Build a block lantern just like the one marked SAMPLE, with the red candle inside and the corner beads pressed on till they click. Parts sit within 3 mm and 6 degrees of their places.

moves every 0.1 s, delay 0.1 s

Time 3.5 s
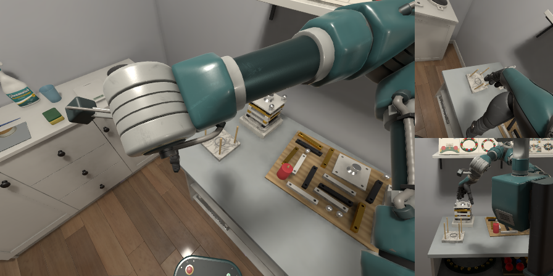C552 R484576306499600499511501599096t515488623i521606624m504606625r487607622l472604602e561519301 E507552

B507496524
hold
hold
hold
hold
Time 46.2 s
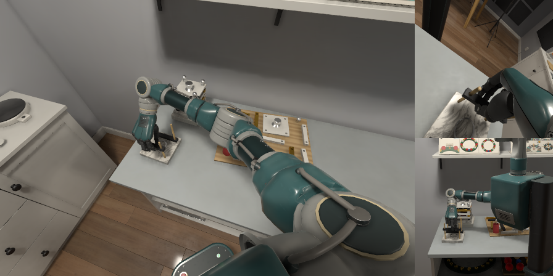C554 R446641346501600499470499405015t515531625i521560626m504560626r490540566l479539560e514591324 E474554

R500529498t499514496i499493497m501495497
R500524498t500516496i501491497m501494497
R500518498501499500500
R500509498
Rt498504499i500497500m500499501
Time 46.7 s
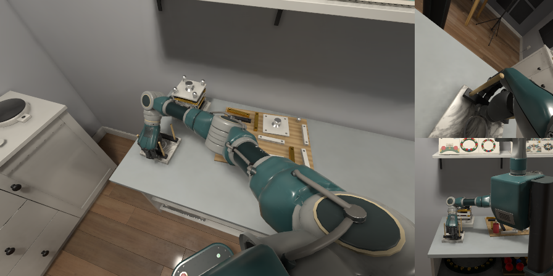C554 R446654346501600499470499404013t514532625i521560625m504559625r490540566l479539560e511594321 E474554

Rt498506498i499496500m500498501
R501503499t499509497i499494499
Rt500512496i499492498m501496500
R500501499t501514495i500489496m501494498
R500501499500500499500t502516495i500488496m501493497
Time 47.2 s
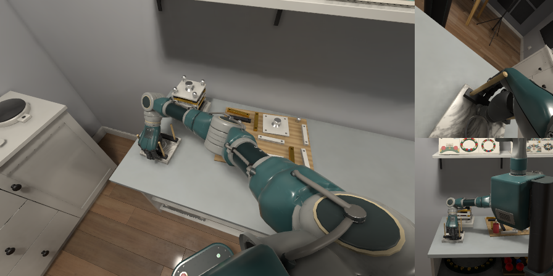C554 R446655346501600499471500404014t514532625i521561626m504560627r490540566l479539560e510594321 E474554

R500501499499500498500
R499500499498500497500
R499500499498500495500
R499501499498500495500
R499502498498500496500
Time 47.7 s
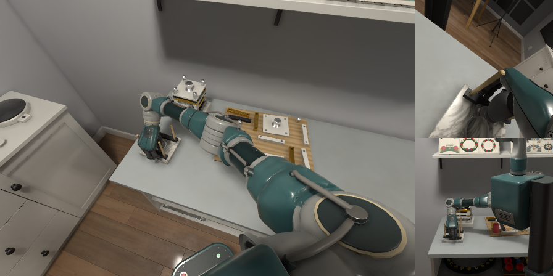C554 R446655346505600497471498404013t514531624i521560626m505559626r490540566l479539560e506592320 E474554

R499504498498500497500
Rt499504500i499498499m499499499
Rt499507500i499497498m498499498
Rt500510499i499496498
Rt501514497i499494497m499498497
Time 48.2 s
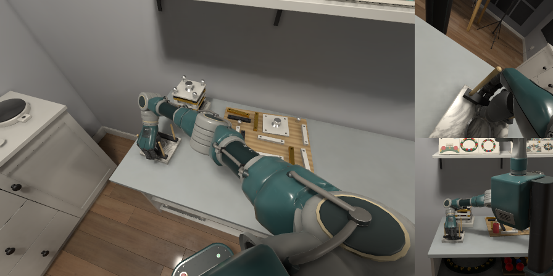C554 R445656346509599494471497404014t514530625i521560626m504559626r490540566l479539560e500590319 E474554

Rt501516496i500492498m500497498
R499501498500500498500t502518494i500490498m502495499
R499501498499500496500
R498501498498500495500
R499500497498500495500t499503499i500497499m500498500e461479486
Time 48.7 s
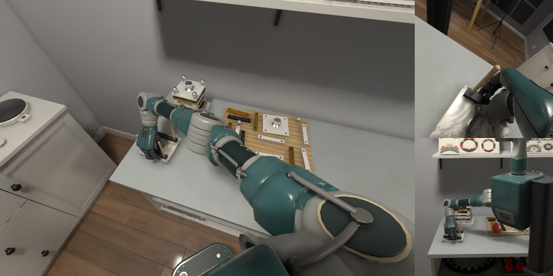C554 R445656347511599494471497404013t515532625i521561626m504560625r490540566l479539560e497589319 E474554

R500500496499500495500t499504498i500494498m500497500
Rt499506497m500495500
Rt500509496i499492497m500494500
Rt501512496i499491497m500494500
Rt501515496i499490496
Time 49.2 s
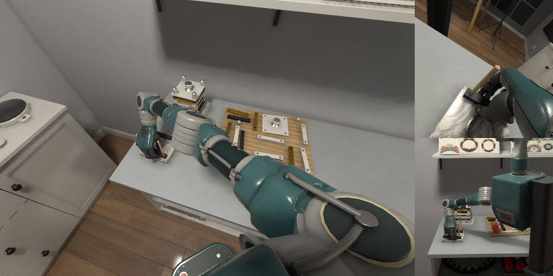C554 R444656347512599493471496404014t514530624i521560626m504558625r490540566l479539560e488584317 E474554

hold
Rt499503500i500499500m500501500
Rt500501500i500500501m500500499
Rt500499500i500501500m500501500
hold
Rt500497499i500501499m500501500
Rt500497500i500502500m500503501
Rt500493500i500507500m499508501
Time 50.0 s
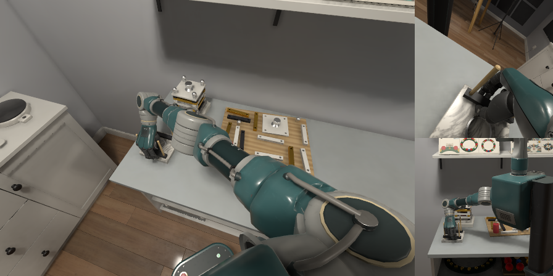C554 R444656347512599493471497404017t514529624i521562626m504559625r490540566l479539560e489584316 E474554

Rt500492500i501508500m501512501
Rt501491500i502506500m501513501
R501500494499501495500t501491500m501512501
Ri502500500m502510502
Rt500491501m503508502
